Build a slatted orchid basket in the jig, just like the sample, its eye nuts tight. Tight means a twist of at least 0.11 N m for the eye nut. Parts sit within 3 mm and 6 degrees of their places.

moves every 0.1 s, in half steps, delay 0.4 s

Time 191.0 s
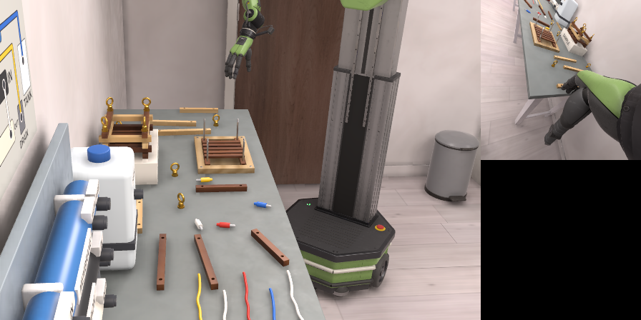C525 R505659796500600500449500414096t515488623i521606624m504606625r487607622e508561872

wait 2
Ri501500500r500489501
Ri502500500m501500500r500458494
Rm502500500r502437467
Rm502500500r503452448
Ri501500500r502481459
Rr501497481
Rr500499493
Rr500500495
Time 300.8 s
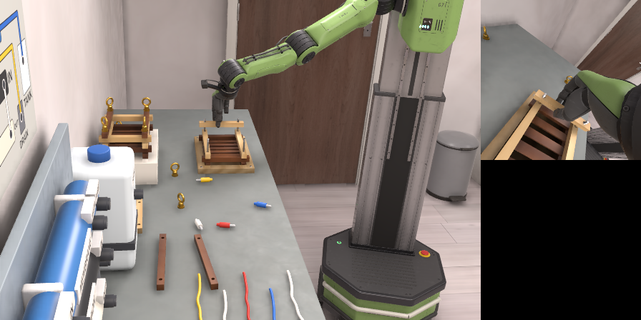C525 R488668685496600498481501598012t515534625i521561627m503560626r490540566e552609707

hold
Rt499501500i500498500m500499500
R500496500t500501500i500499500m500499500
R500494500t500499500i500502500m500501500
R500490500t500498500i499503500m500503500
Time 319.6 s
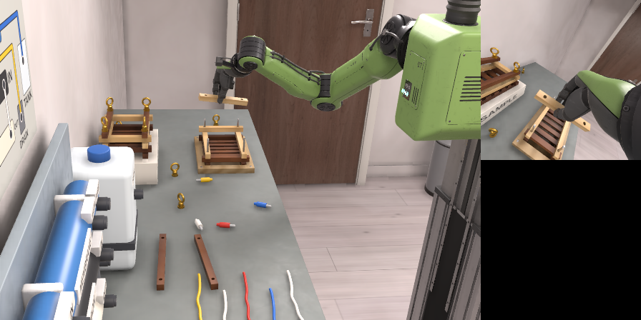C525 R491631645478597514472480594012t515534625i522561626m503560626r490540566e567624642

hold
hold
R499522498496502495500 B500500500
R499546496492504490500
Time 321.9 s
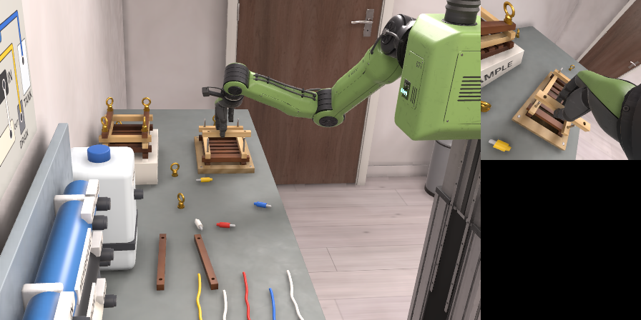C525 R493659645499600500481500598012t515534625i522561626m503560626r490540566e568632634

R499508498
R499502498
hold
hold
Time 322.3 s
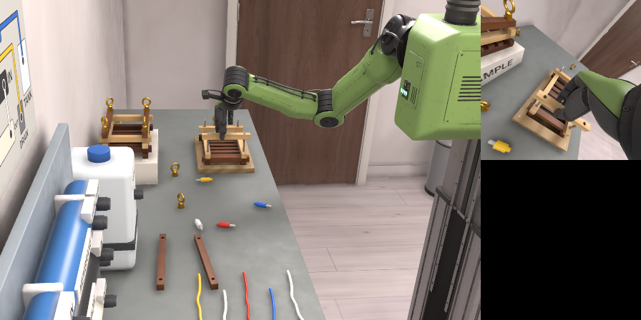C525 R492661645499600500481500598012t515534625i522561626m503560626r490540566e569633633

R500500500500500500500
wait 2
R500512500
R500524500498500501500
R502532499
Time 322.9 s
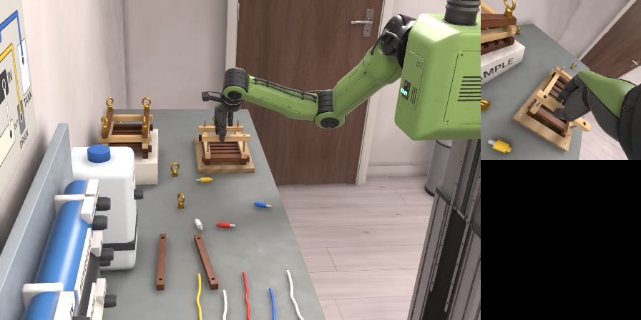C525 R492662645499600499481500598012t515534625i522561626m503560626r490540566e569633633

R502532499498500501500
R500528500498500501500
R499522498
R499512498
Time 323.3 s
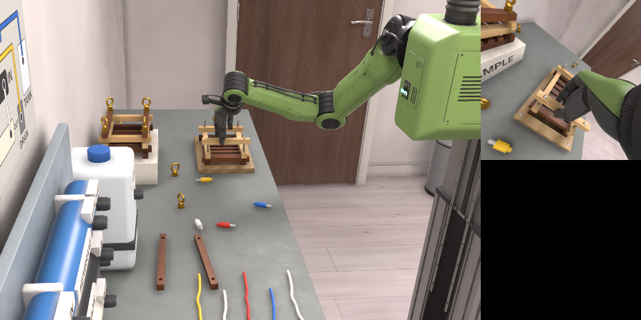C525 R492666645498600498481501598012t515534625i522561626m503560626r490540566e570634633

hold
hold
R500498500500500500500t499501499i500497499m501499499
R500496500i500499500m500499500
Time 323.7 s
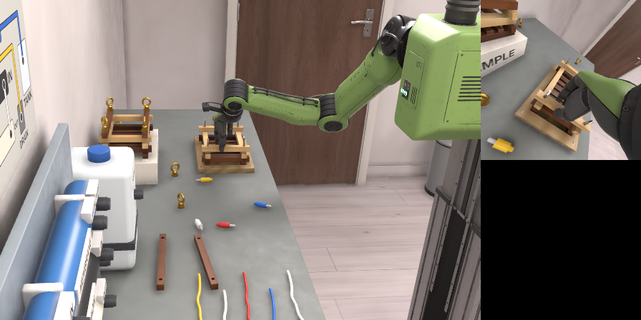C525 R492671645498600497481503598012t515534625i522561626m503560626r490540566e571635632

R499494498t500499500i500501500m500501500
R499490498t500499500i500503500m499502500
R499474498502500499500t500497500i499504500m499503500
R499456498t500496500i499504500m499504500
R497444488504494499500t500490499i501508499m501509499
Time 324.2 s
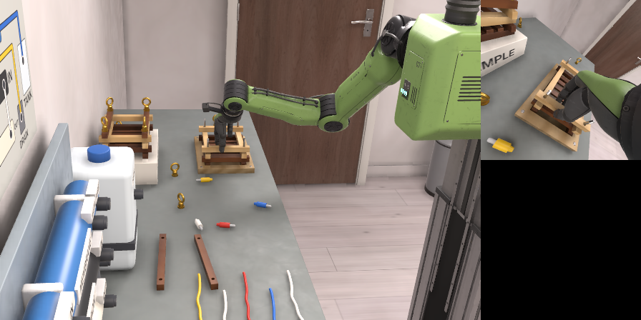C525 R492671645498600497481503598013t514533625i522561626m504560626r490540566e571635632

R492446475501486497500t501493499i502505499m503507499
R488466459499476496500
R484490448496466495500i501500500
R484504442495462493500i501500500m501500500
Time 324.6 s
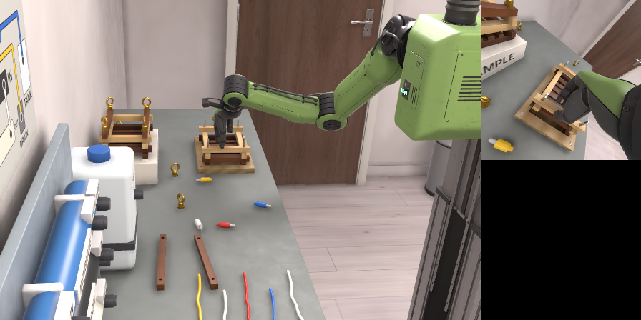C525 R492666645498600498481502598020t514530625i521566626m502564626r490540566e570634632

R484506442496462495500
R483506440497462497500
R484508442497464497500
R485506439497464499500
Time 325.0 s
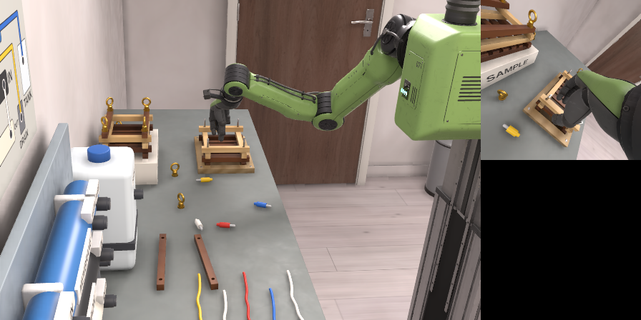C525 R490659638501600498465502594033t515523624i523571625m505571625r490540566e568634630

R485504439498462501500
R487502439500462500500
R487502440501462502500
R487498439501464504500
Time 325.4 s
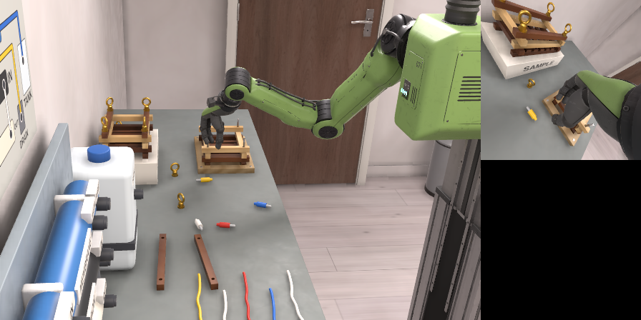C525 R487660625505600497441506580033t515523624i524571625m506571625r490540566e567638624

R487498439501464504500
R487494439502464506500
R489494440504464505500
R491492445504466505500
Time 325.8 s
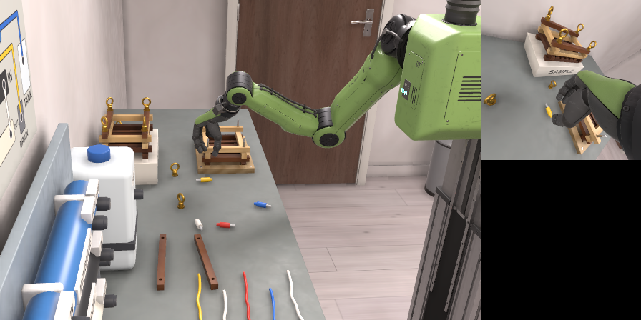C525 R485660613506600498421506561033t515523624i524571625m506571625r490540566e567641617

R493492454504472505500
R495496472502484506500
hold
hold
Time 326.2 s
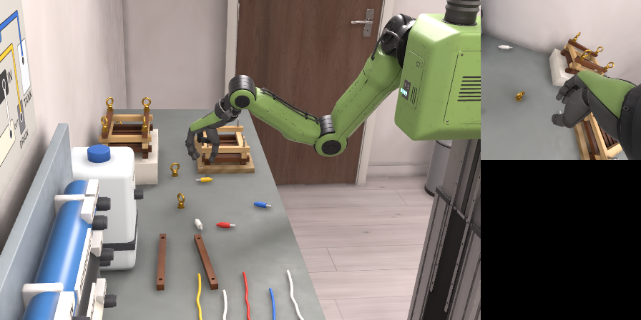C525 R482660601503600501407502538033t515523624i524571625m506571625r490540566e567644609

R500500500
B500500501
B498500507
B495500520
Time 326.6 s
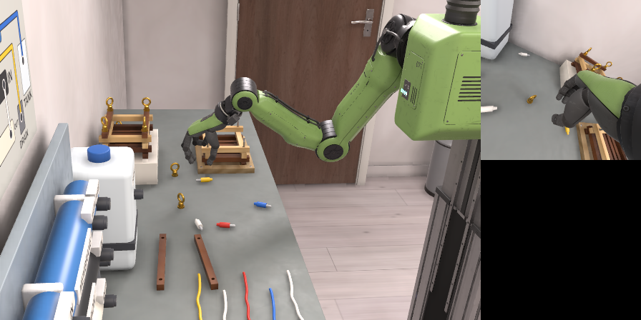C525 R481659595499600503403498525033t515523624i524571625m506571625r490540566e568646605

R499498498 B492500536
R501498497500500500500 B489500549
B487499560
R501500498 B485499568
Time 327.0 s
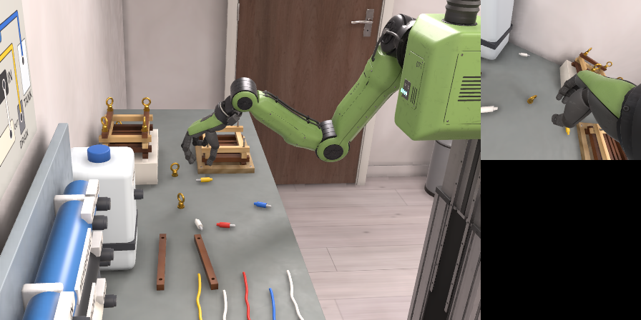C525 R481659594499600503403499525033t515523624i524571625m506571625r490540566e568646605

B483499573
B483499574
R500498500 B483499574
B484499569
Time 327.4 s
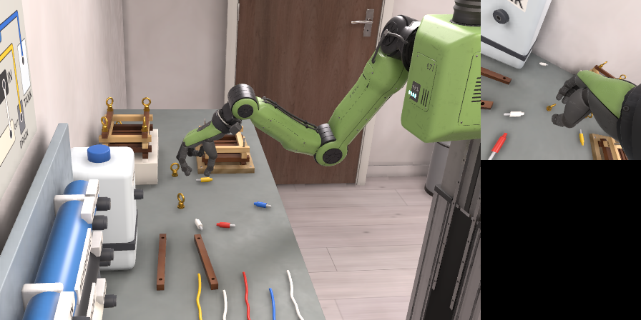C525 R480659574499600503401499511033t515523624i524571625m506571625r490540566e565646597

B486499561
B489499552
B492499539
R500502500 B494500525
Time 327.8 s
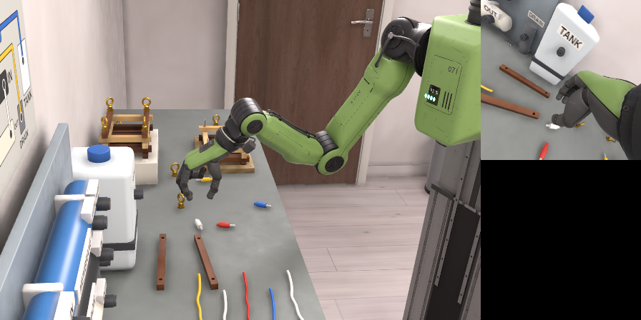C525 R485658544498600503401499489033t515523624i524571625m506571625r490540566e562646584

R500502502 B497500511
hold
hold
hold
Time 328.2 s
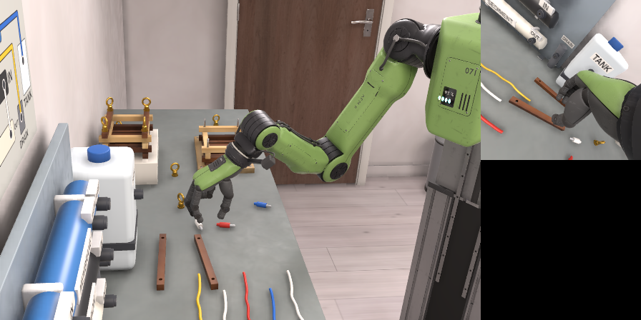C525 R492658523498600502403499474033t515523624i524571625m506571625r490540566e562646575

hold
hold
hold
R496520499t500501500i500499500m500499500
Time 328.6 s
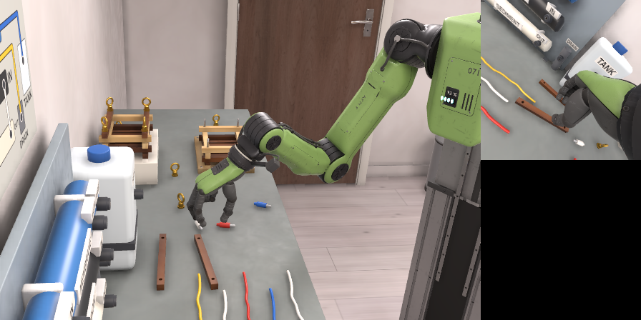C525 R493659521498600502404499472033t515523624i524571625m506571625r490540566e562646574

R492542497498500498500t500506499i500497499m500497499r500500498
R491558494t500501500i500499500m500499500r500500499
R491566494496500497500t500506499i500497500m500497499r500500499
R492568497t500500501i500501500m500499500r500500501
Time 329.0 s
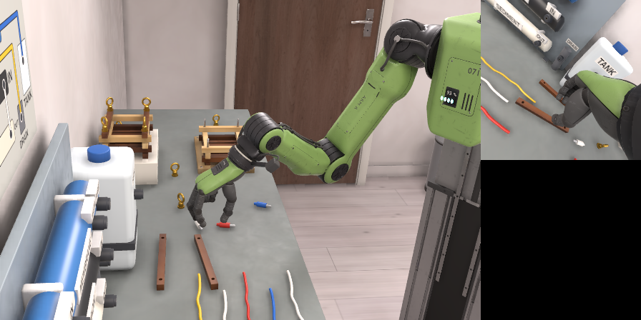C525 R493659521498600502404499472033t515523624i524571625m506571625r490540566e562646574

R494564497t500506499i500498499m500497499r500500499
R496556499498498500500t500497501i500501501m500501501r500500501
R500548500i500501501
R502536500
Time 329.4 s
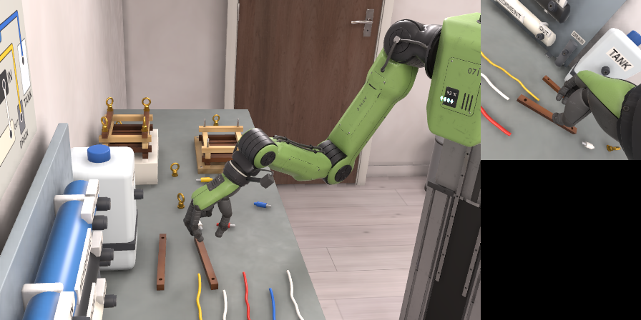C525 R492670519500600501404500472027t515526624i524568625m506569625r490540565e565647574

R500526500498500500500
hold
R500504500500500500500
hold
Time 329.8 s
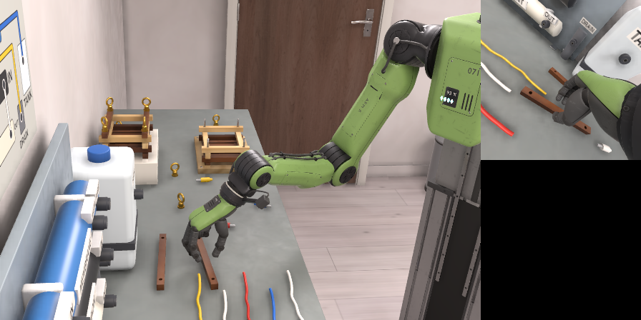C525 R491682519500600500404500471027t515527624i524569626m506568625r490540566e568648575

hold
Rt500507500i498497500m498497500
hold
Rt500507500m498497501
Rt501505500i499497500m499497501
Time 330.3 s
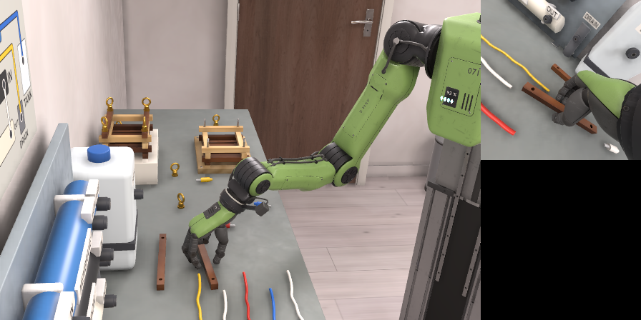C525 R491685519501600499404500471029t515525625i524569626m506568626r490540566e568649575

Rm500497500
Ri500497500m500496499
Ri500497500m500495499
Rt500503499i500497500
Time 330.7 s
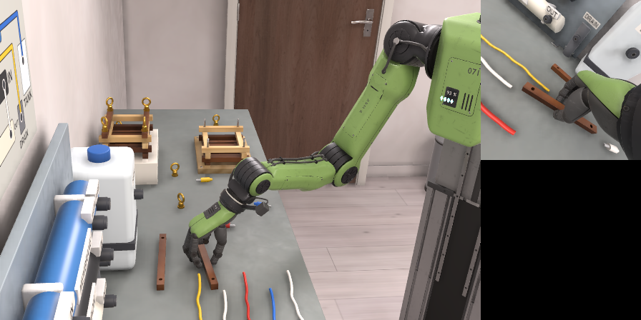C525 R491685519501600499404500471018t515533625i522566626m504565626r490540566e568649575

Ri500497500
Rt499503499i500497500m501497499
Rt499504499
Rt499506498i499496499
R500496500t499507498i499494498
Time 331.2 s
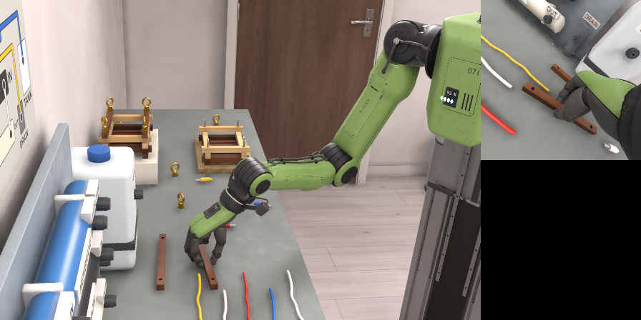C525 R491685519501600499404500471014t516534625i521563626m503562626r490540566e568649575

R500480500
R500458500502502500500
R496438499t499503500i500495499
R488424498502504502500t500505499i501494499
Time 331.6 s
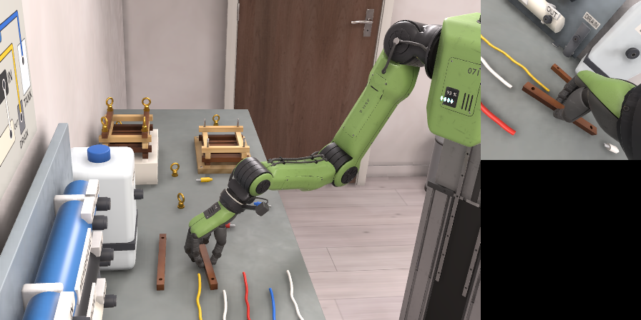C525 R491685519501600499404500471013t515534625i521561626m504561626r490540566e568649575

R478416496502506502500t500507498i501494498
R468416497502510500500t501510497
R454424494500514498500t501511497
R444432495498516498500t501513497i498494498
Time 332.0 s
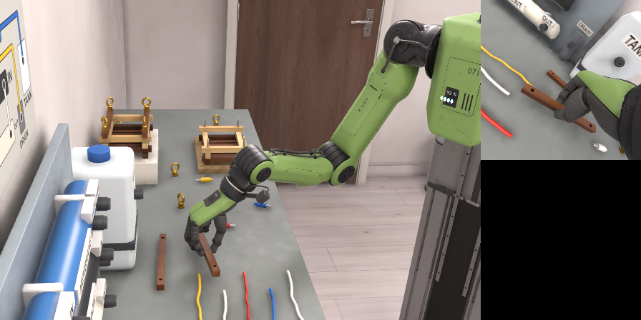C525 R490676519500600500404500472013t514532625i521560626m504561626r490540566e567648575

R444440497498516498500
R451452500498514498500
R471472501
hold
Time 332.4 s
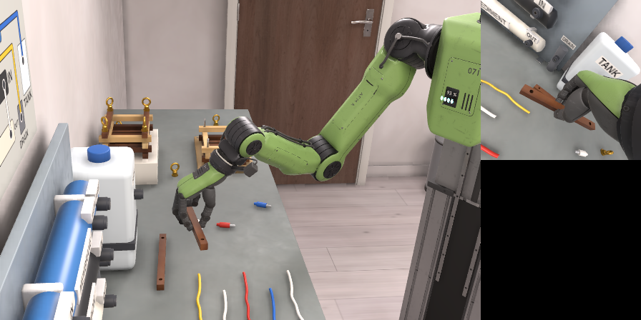C525 R482659518500600500402500480012t514533625i522559626m504561626r490540566e557642570

R500498502
hold
hold
R500500500500502500500
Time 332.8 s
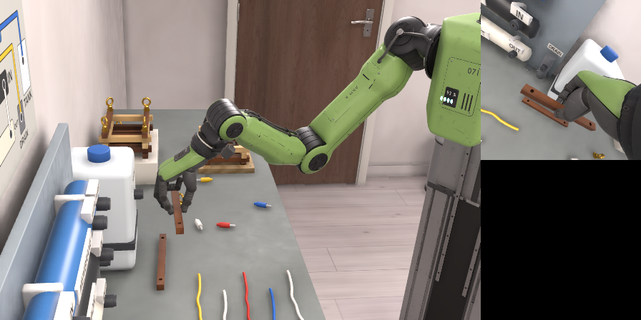C525 R474651518502600499401502488012t514534625i521560626m504562626r490540566e548635565

B500500502
B500500510
B500500521
R501500496 B500500532
R501500494500500500500 B500500542
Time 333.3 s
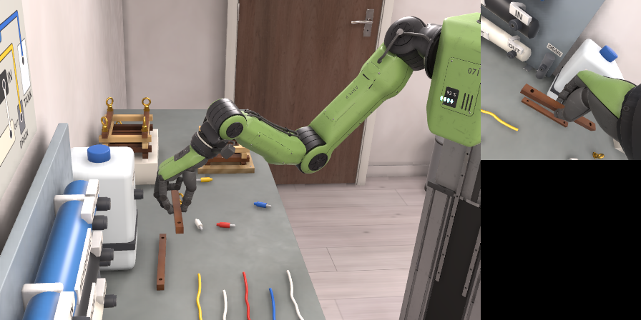C525 R474651518502600499401502488012t514534625i521560626m504562626r490540566e548635565

B500500552
B500500560
B500500567
R503498499 B500500573
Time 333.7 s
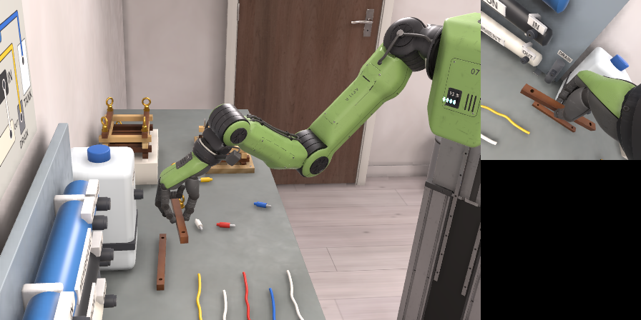C525 R477651506502600499402502482012t514534625i521560626m504562626r490540566e547635560

B500500577
B500500580
B500500582
R501500498500498500500 B500500582
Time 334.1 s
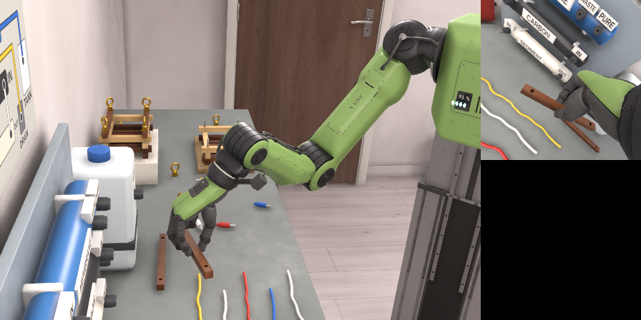C525 R489651477502600499407502464012t514534625i521560626m504562626r490540566e548635543

B500500580
B500500576
B500500572
B500500565
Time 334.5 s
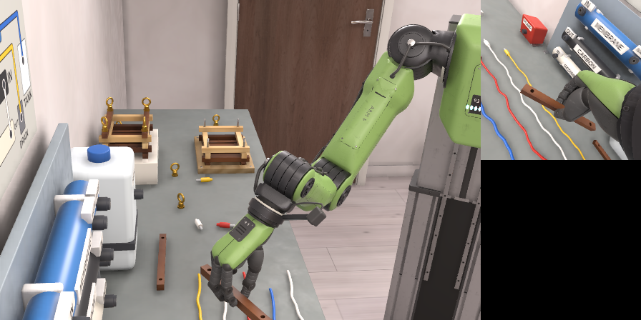C525 R512650442503600500418502443012t514534625i521560626m504562626r490540566e553635521

R500498503 B500500557
B500500549
R498500501 B500500540
B500500529
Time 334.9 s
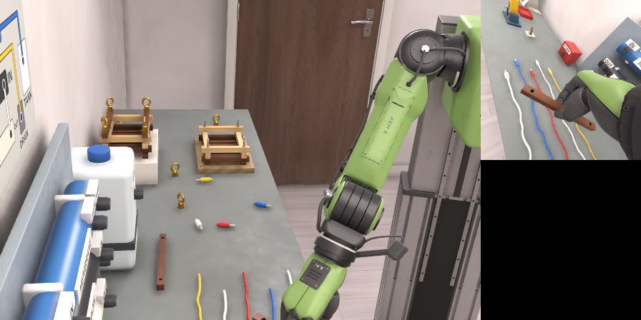C525 R540651416502600500433502426012t514534625i521560626m504562626r490540566e563635502

R498500501 B500500518
B499500508
R497500502500502500500 B494500501
B484500499
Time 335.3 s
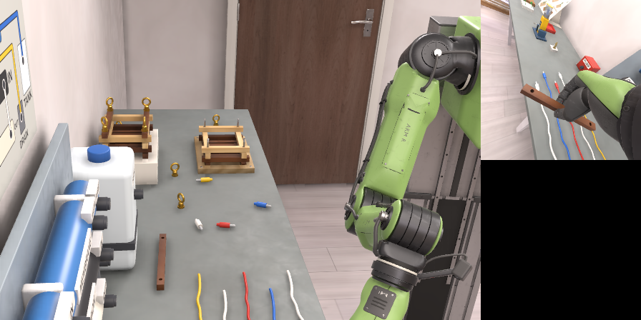C525 R560651404502600501443502418012t514534625i521560626m504562626r490540566e572635491

R500496504 B472500499
B461500500
B452500500
B444500500
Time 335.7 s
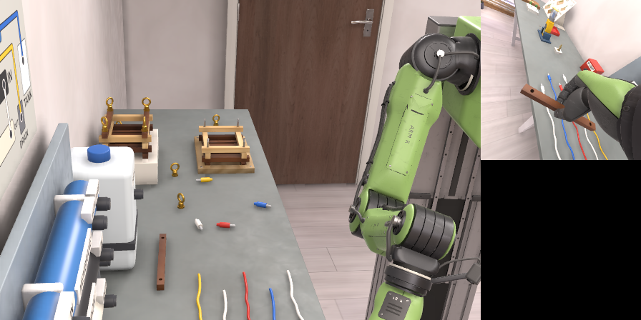C525 R563651403502600501445502417012t514534625i521560626m504562626r490540566e574635489

B438500500
B434500500
B433500500
B433500500
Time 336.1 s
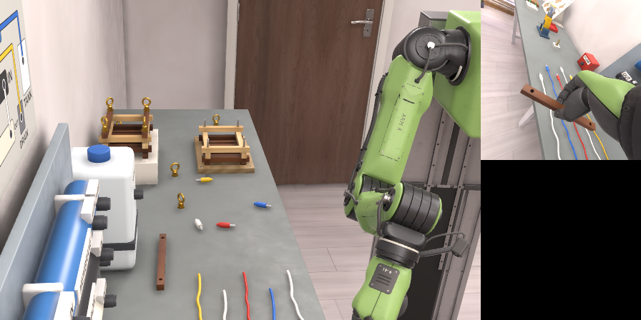C525 R562650421502600501445502417012t514534625i521560626m504562626r490540566e574635505

B436500500
B441500500
R501502497 B448500500
B456500500
